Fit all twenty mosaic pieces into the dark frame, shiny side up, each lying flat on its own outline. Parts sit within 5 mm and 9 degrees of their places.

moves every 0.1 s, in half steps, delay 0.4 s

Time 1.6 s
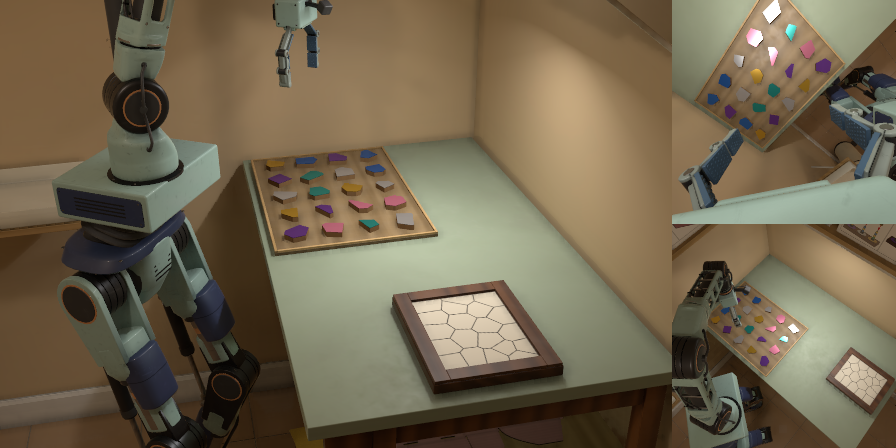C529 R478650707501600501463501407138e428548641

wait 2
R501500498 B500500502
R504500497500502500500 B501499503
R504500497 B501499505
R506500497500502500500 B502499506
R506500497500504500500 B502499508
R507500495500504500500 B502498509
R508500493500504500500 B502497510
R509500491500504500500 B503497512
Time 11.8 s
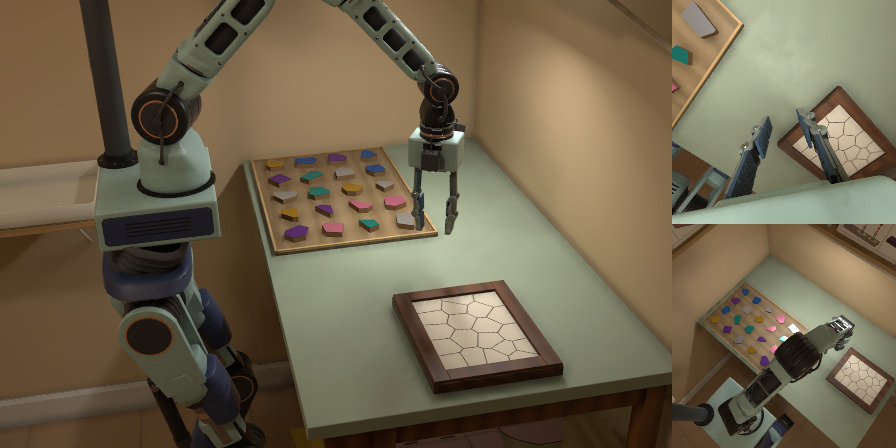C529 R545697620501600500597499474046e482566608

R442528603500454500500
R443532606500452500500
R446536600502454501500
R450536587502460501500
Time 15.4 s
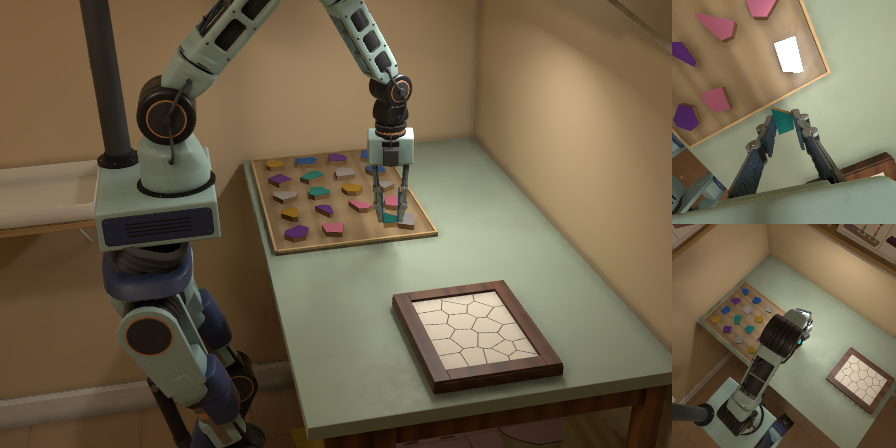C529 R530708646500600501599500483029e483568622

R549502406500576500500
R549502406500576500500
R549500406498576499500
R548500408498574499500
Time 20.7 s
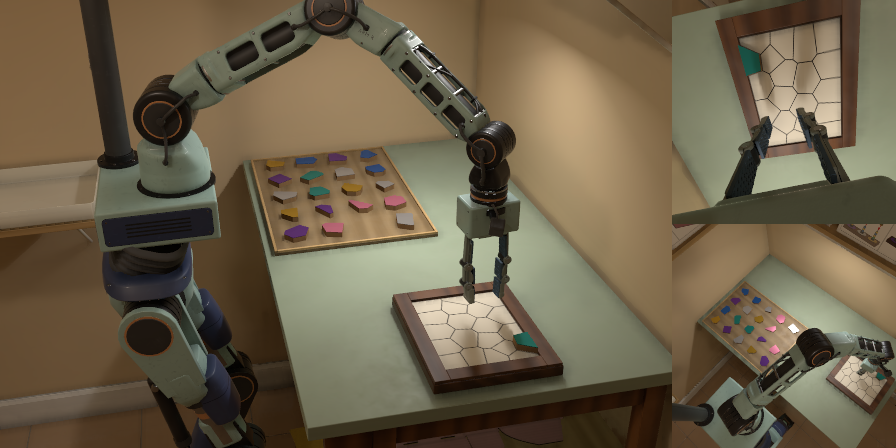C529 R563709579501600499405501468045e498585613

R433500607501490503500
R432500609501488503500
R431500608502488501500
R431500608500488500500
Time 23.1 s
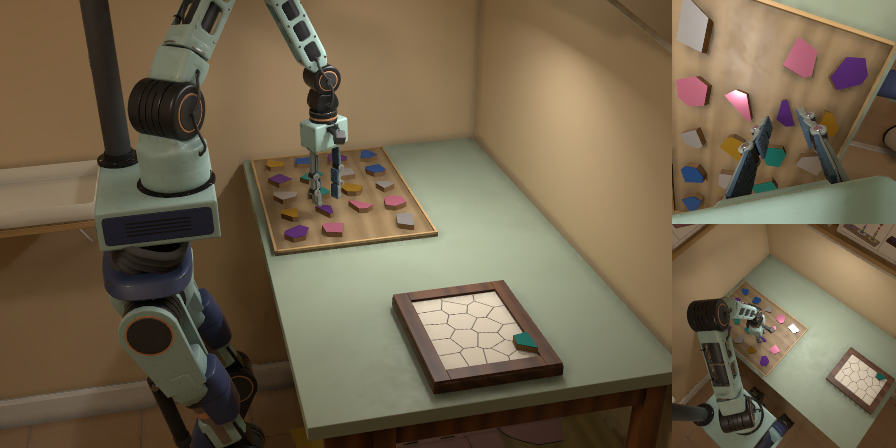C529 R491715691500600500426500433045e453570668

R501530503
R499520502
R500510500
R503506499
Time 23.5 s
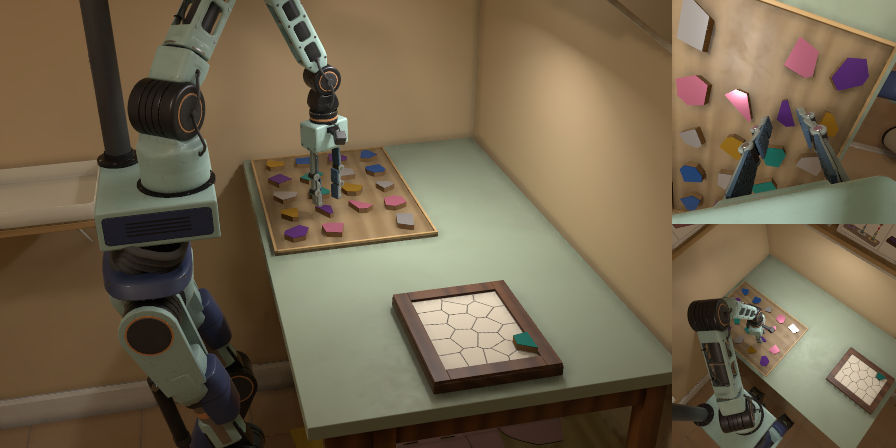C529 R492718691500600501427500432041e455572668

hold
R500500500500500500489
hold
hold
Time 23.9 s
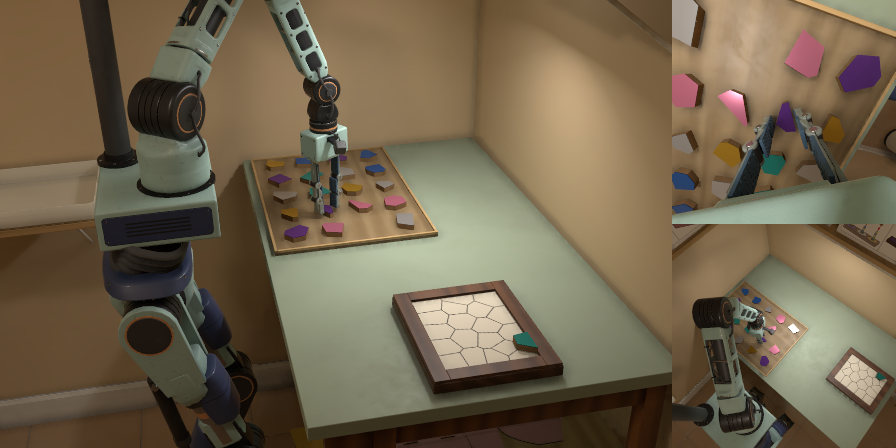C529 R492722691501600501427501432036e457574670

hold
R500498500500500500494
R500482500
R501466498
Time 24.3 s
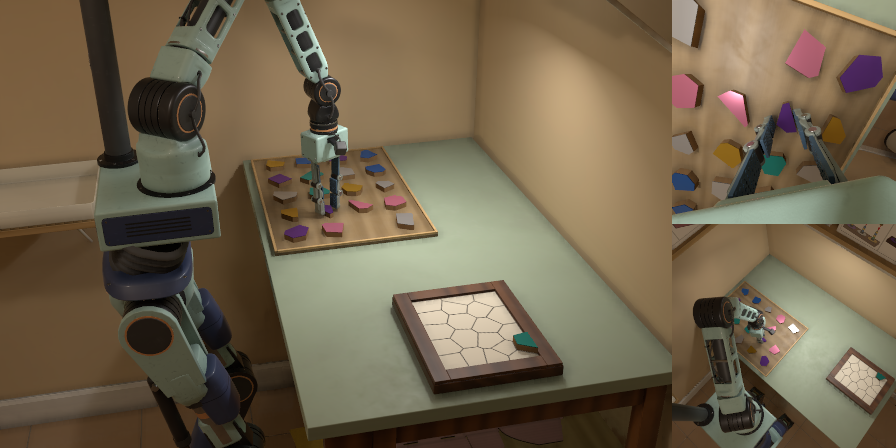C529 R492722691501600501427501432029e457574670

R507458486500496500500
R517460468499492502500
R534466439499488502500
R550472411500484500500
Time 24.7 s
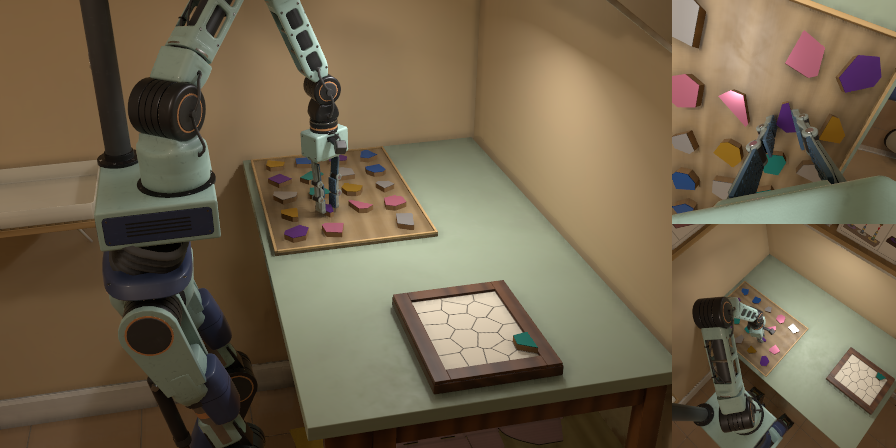C529 R492719691501600501427501432028e455571668

R559478395500480500500
R564484389497478501500
R564492389497478501500
R564496389498478499500
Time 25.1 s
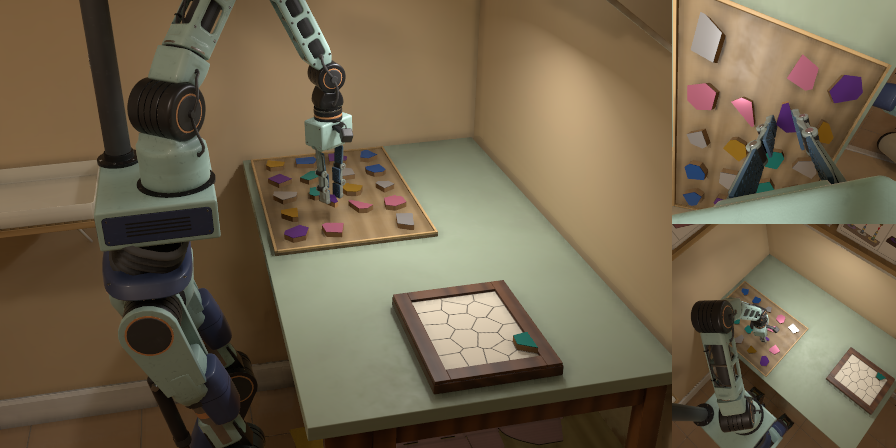C529 R497711682501600501432501427028e458565658

R565498387500478500500
R565498387500478500500
R563500386498478499500
R562500388498478499500
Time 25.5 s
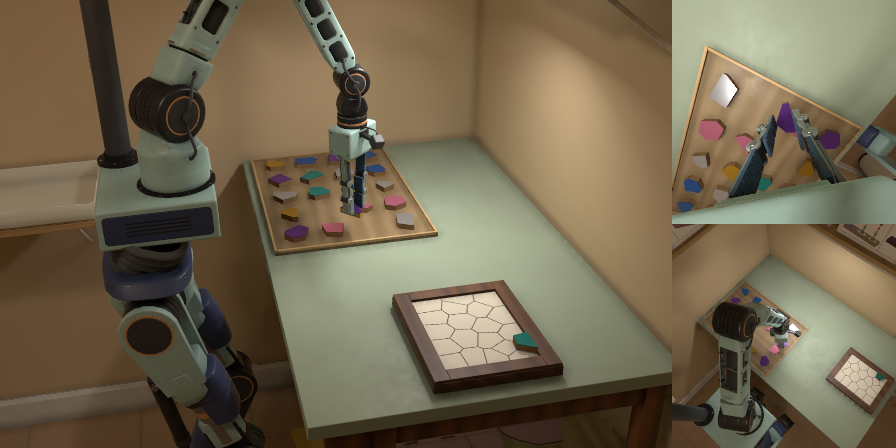C529 R511708657500600501445501417028e469563643

R565500387498478499500
R565502387498478499500
R564502389498478499500
R564500389498478499500
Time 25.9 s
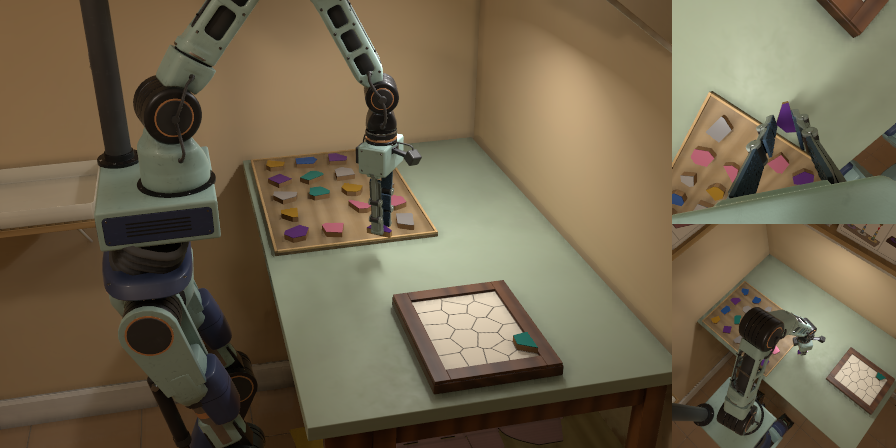C529 R526708633500600501460501408028e478565628

R565500387500476500500
R564502389501478498500
R565502387499478497500
R566502390499478497500
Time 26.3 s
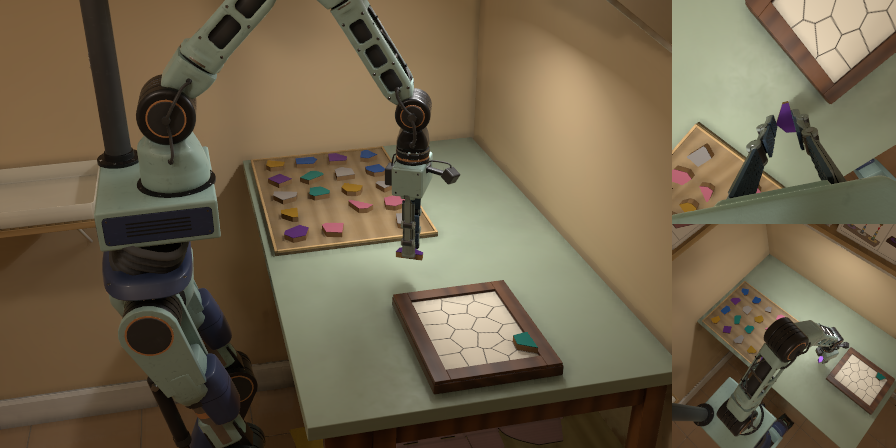C529 R540708608500600500476500403028e487570614

R566502390498478499500
R566504386498478499500
R565506387499478497500
R566508390499478497500
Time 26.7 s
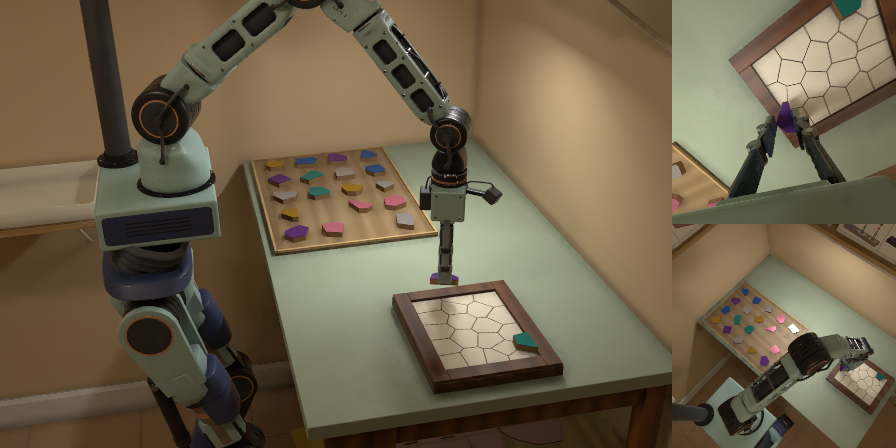C529 R554708583500600500493500400028e493579599

R557512403499480497500
R546514425499484497500
R532514451499490497500
R520514470498494499500
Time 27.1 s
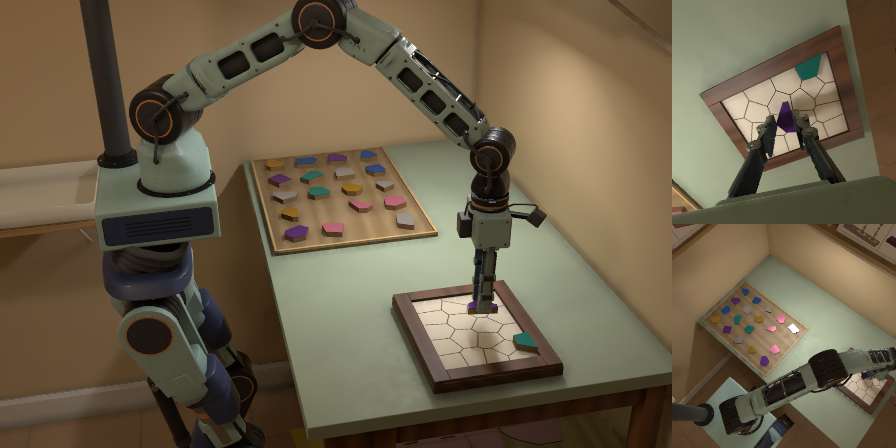C529 R568709559500600500510500400028e500595584

R509510487
hold
R500500500
hold
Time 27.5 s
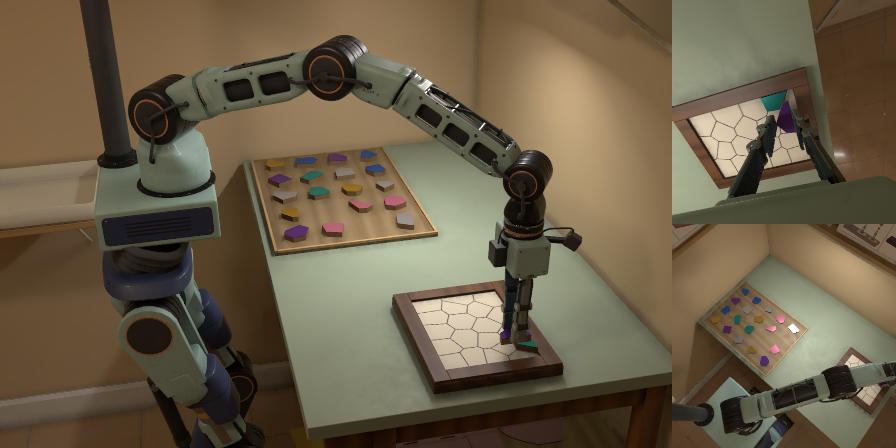C529 R577711544500600500520500402028e503610577

hold
hold
R502504501501502498500
R504510500
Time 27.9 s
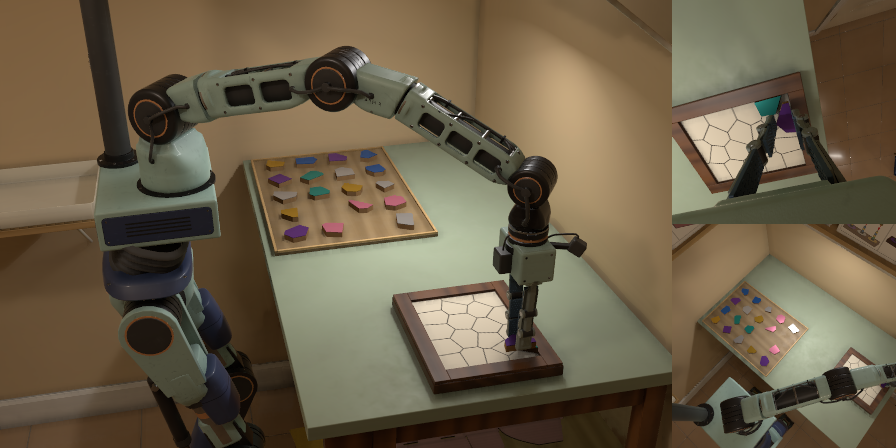C529 R578712543500600500520500402028e503611577

R503516499
R502518501
R504512502
R508506502
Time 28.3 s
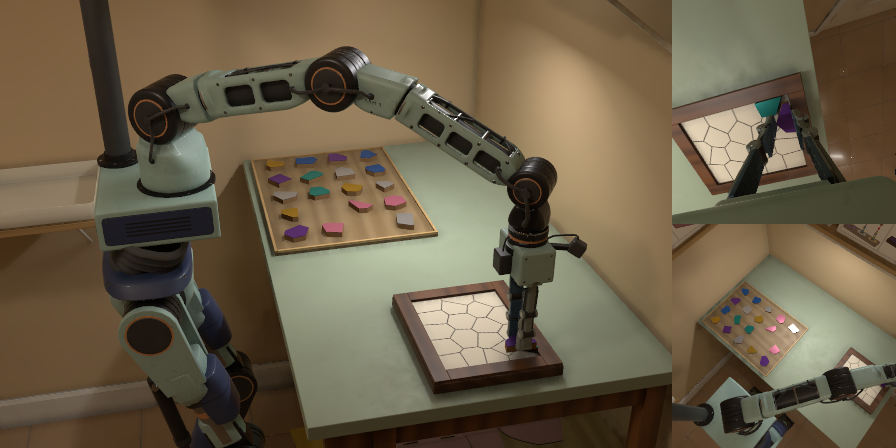C529 R578713543501600500520500402028e503611577

R508502502
R506502501
hold
hold
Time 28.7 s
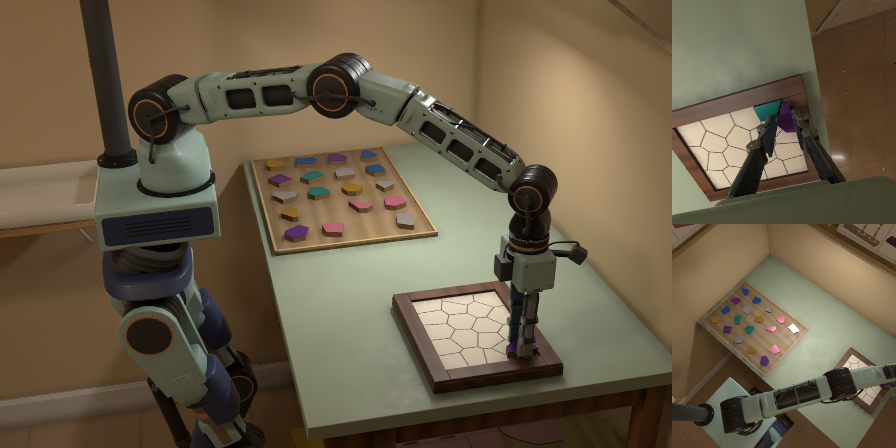C529 R579716543501600500520500402028e504614577

R500500500500502500510
R500500500500502500505
hold
hold
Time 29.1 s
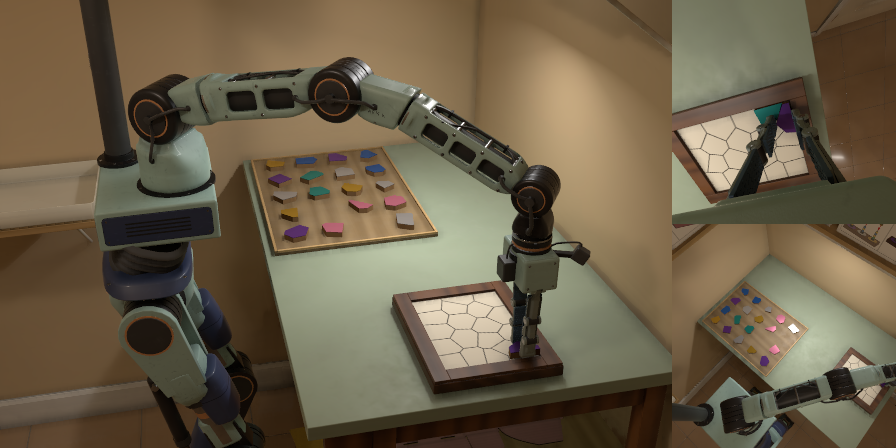C529 R580716544501600500520500402028e504615577

R500498500
R500482500
R499468502500498500523
R494468515
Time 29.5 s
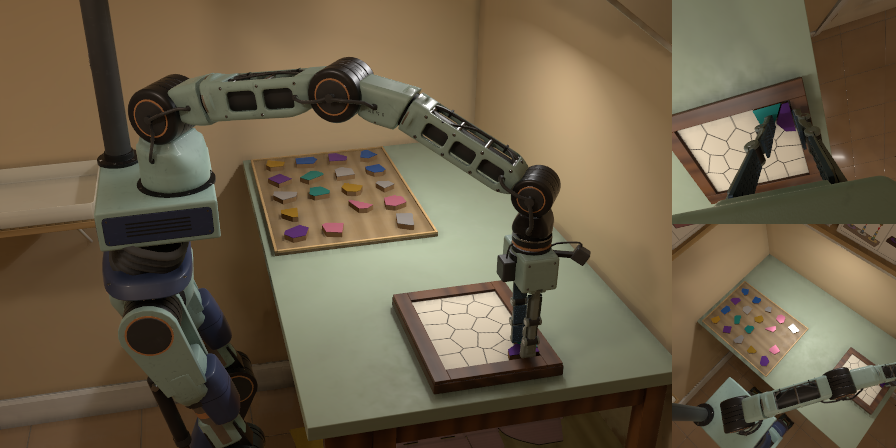C529 R580716544501600500519500402034e504615577

R489480535500498500500
R482486570500494500500
R474490599500492500500
R466492618500490500500
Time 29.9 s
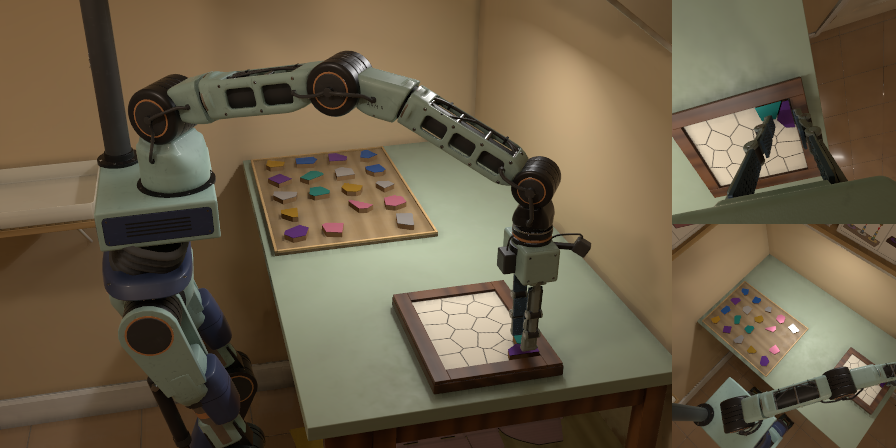C529 R579711545501600500520500402045e503611578

R463496623501490503500
R462498626501490503500
R464498626502488501500
R463498627502488501500
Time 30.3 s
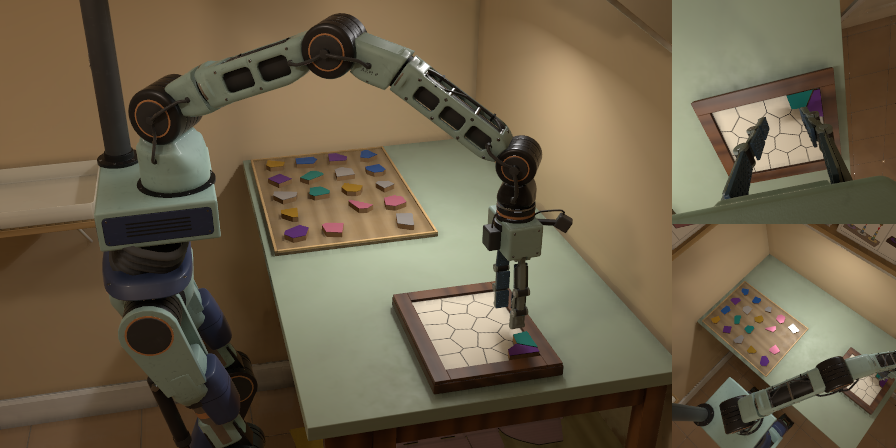C529 R574709564502600500525499403057e500595588

R462500625499490502500
R463500627499490502500
R463498627502488501500
R463498627502488501500
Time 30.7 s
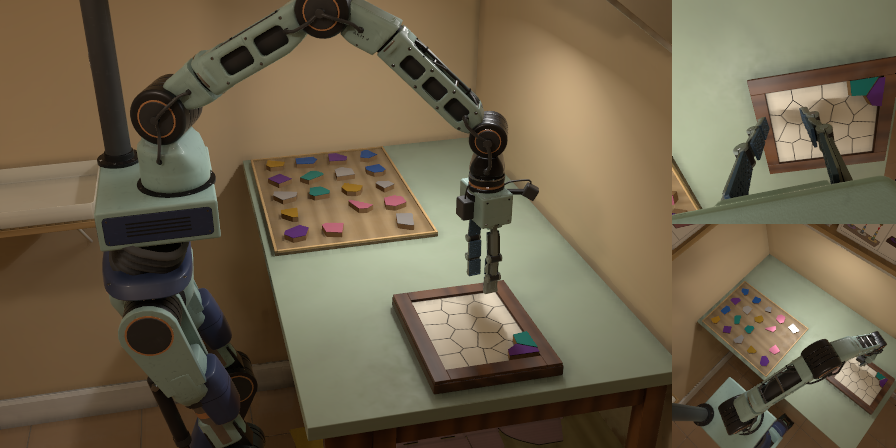C529 R566709592502600500533500406057e497584601

R464500626501490503500e484488570
R465500628501490503500
R465500624500490500500
R464500626500488500500
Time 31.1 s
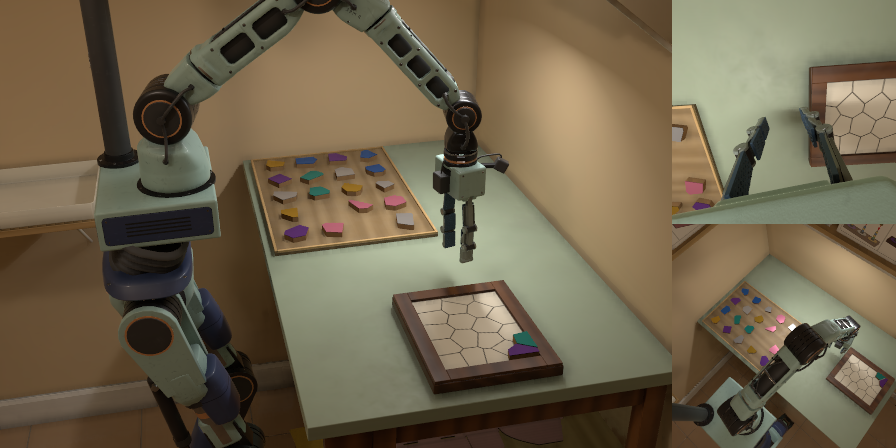C529 R557709620502600500541500409057e493578615

R463500627500488500500
R465500628500490500500
R465500628502490501500
R464500626502488501500
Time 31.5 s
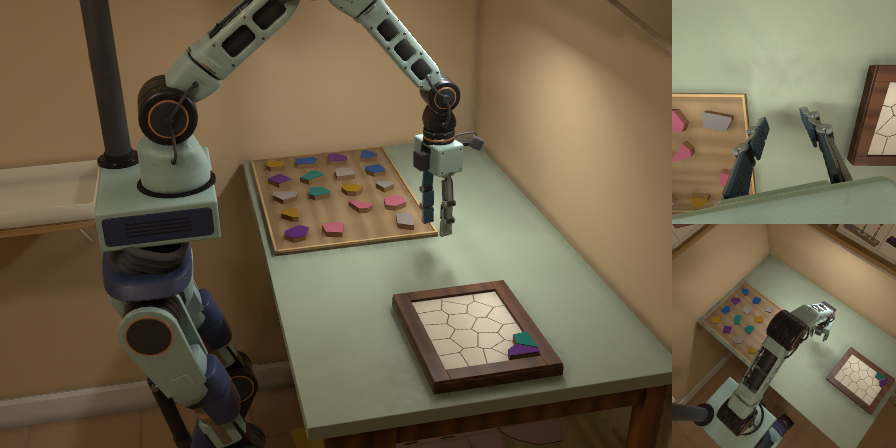C529 R549709648501600500548500412057e489577631

R463502627500488500500
R463504627500488500500
R462506629502490501500
R465510624502490501500
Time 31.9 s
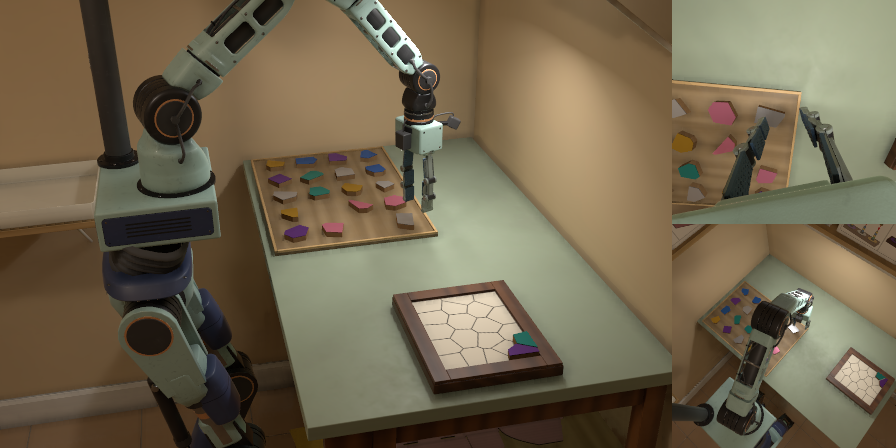C529 R542709676501600500555500417057e485578645

R465512624501488498500
R471516609501490498500
R476518585503494499500
R485518555502496501500
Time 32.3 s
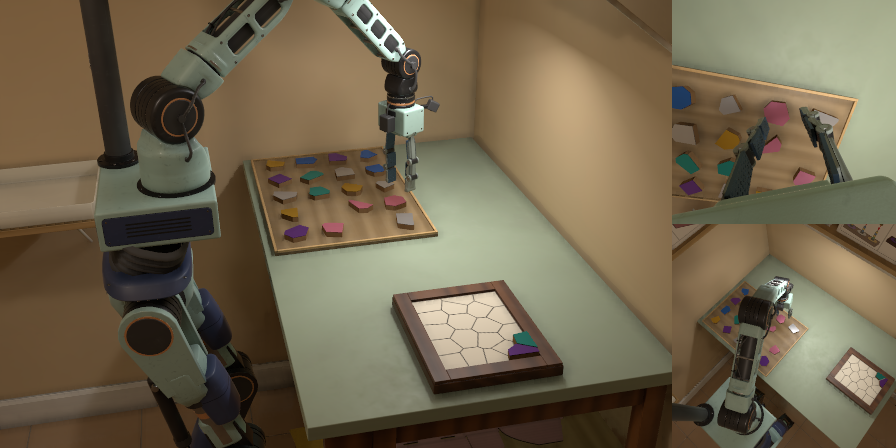C529 R533710703500600500562500421057e482585659

R491518536500496500500
R496512516
hold
R500498500503500499500
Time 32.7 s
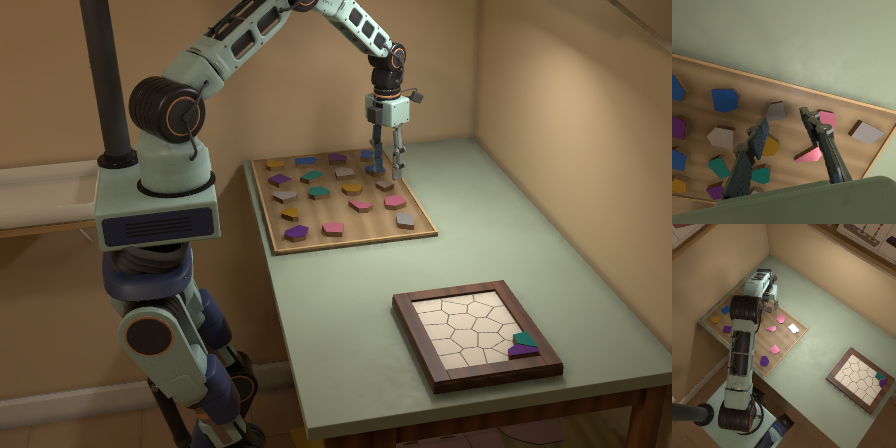C529 R528713722500600500566500425057e479594669

hold
hold
R497516496502500501496
R497530494502500501491
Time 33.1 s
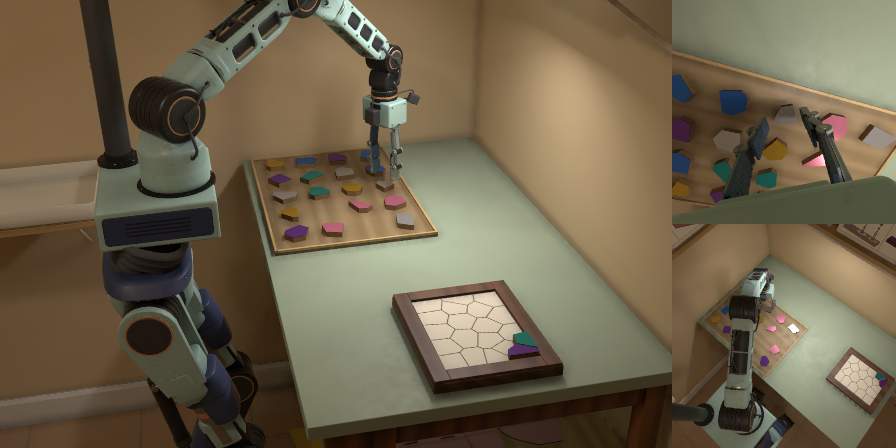C529 R527715724501600500567500426057e479595670

R497532496
R500520500
R500510500
R500504500
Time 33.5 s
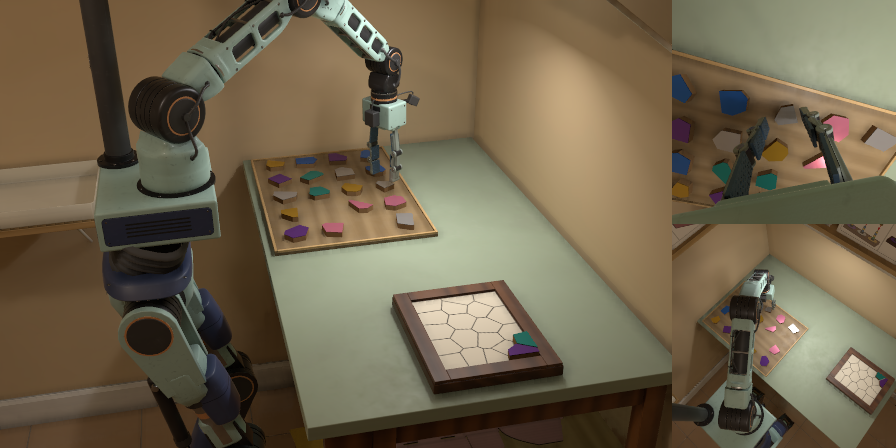C529 R527718724500600501567501426050e480596670

R500502500
R500500500500500500489
R500500500
hold
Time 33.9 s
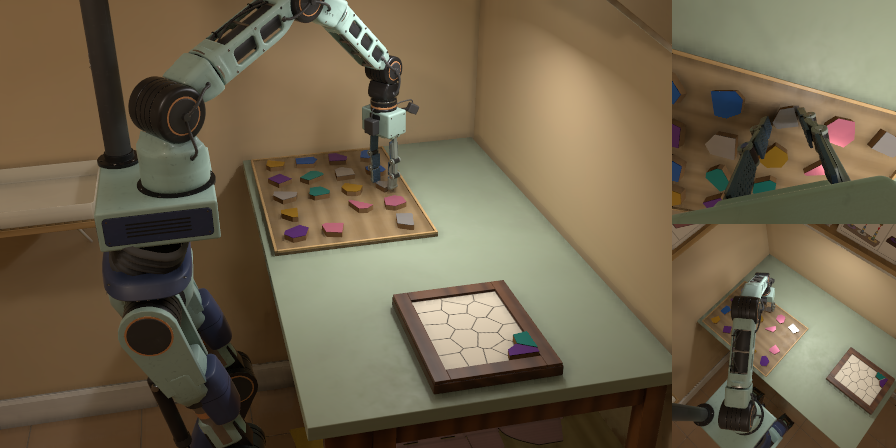C529 R527721724500600501567501426048e480598671

hold
R500498500
R500484500500500500495
R501466498
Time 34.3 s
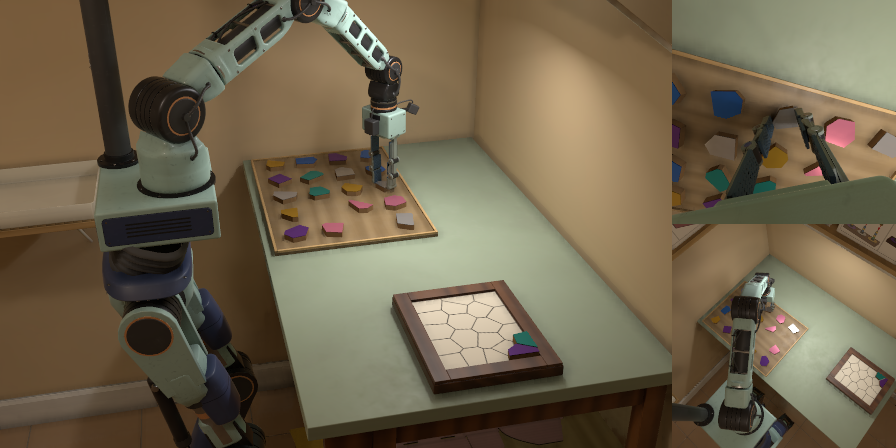C529 R527721724500600501567501426040e480598671

R504458484500504500500
R509458464500510500500
R517466432499516502500
R525472405499522502500
R529478387499526502500
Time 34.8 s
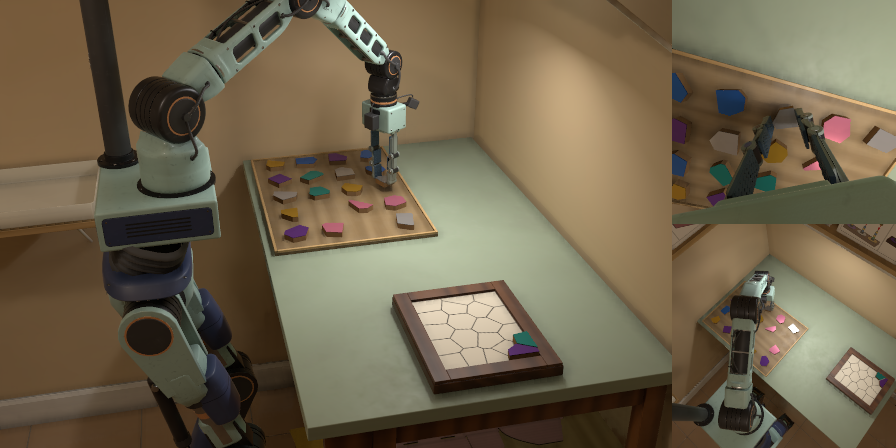C529 R527715723501600502566501425040e479593669

R533484380499528502500
R532492377499530502500
R531496379499530502500
R531498379498530499500
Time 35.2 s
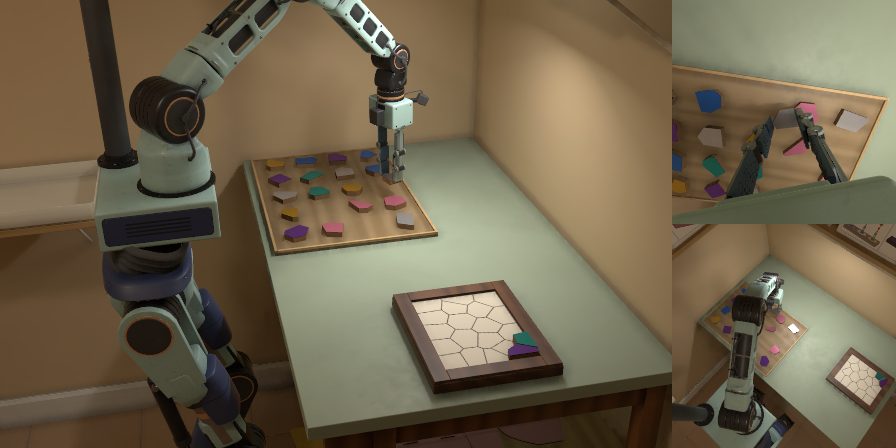C529 R532709704501600502554501416040e480583659

R532498377498530499500
R531498379499528502500
R531500379499528502500
R531500379498528499500
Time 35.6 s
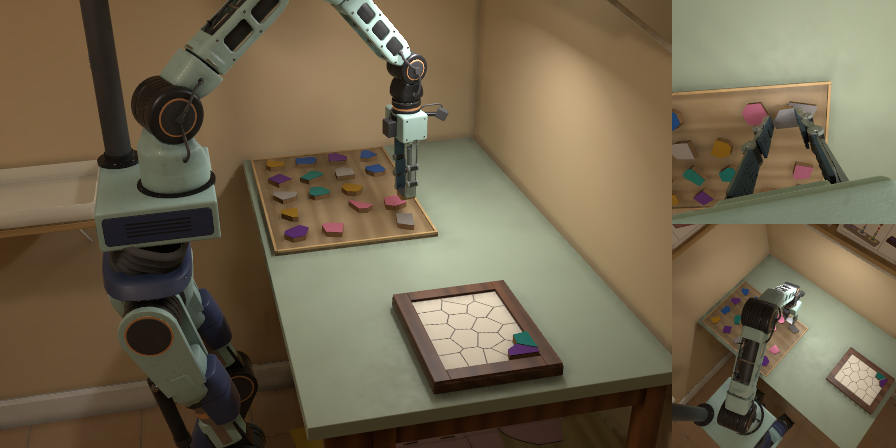C529 R539708677501600502533501406040e483577646

R532500377498530499500
R532500377500530500500
R532500377500528500500
R533500380498528499500
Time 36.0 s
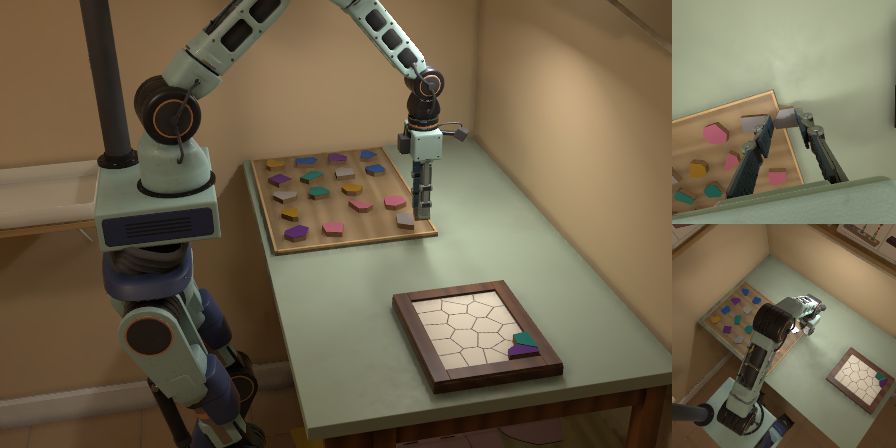C529 R546708650501600501512501401040e487575634

R533500380498530499500
R531502379500530500500
R532500377500528500500
R532500377498528499500
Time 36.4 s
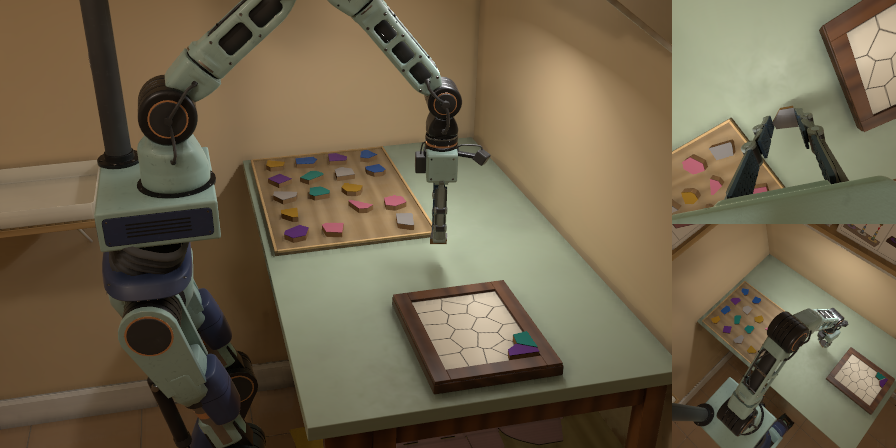C529 R554707624501600501490501401040e491576622

R533502380498530499500
R531502379498530499500
R532502377498528499500
R531504379500528500500
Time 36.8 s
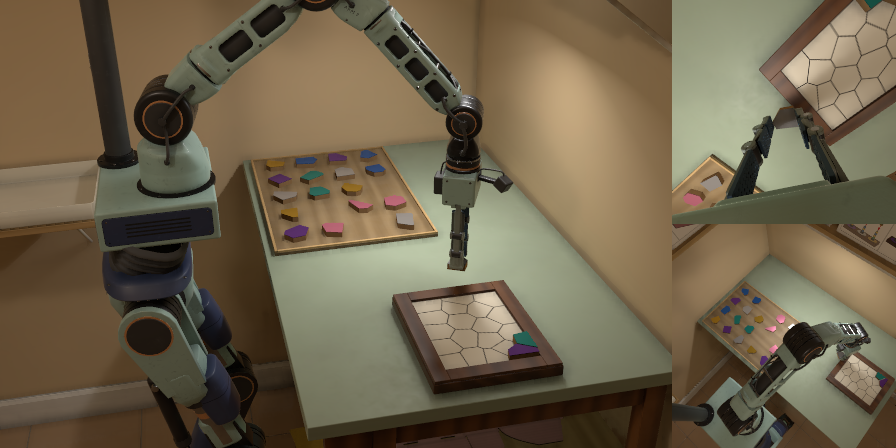C529 R561707597501600501468501405040e495580610

R532508381500528500500
R528512398499524497500
R523514417499520497500
R515514445499514497500
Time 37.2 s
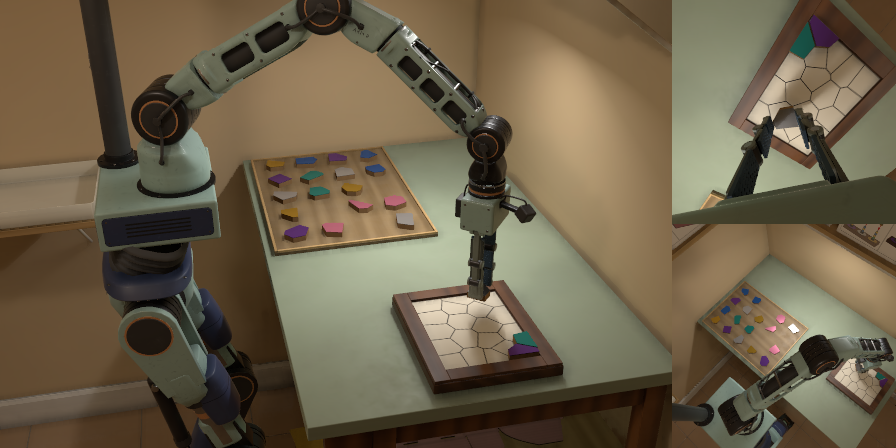C529 R568708570500600501448501414040e500590598

R509516469498508499500
R505510487
hold
hold
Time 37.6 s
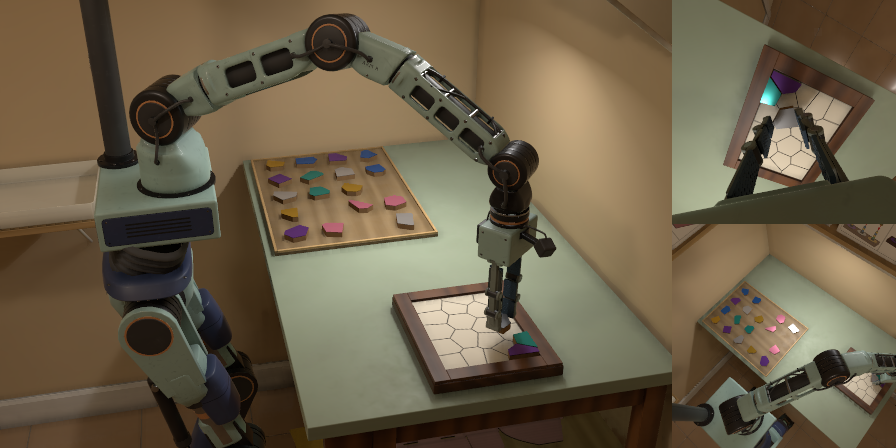C529 R573711552501600501436501423040e503601588

R500500500
hold
R500506500
R500514500
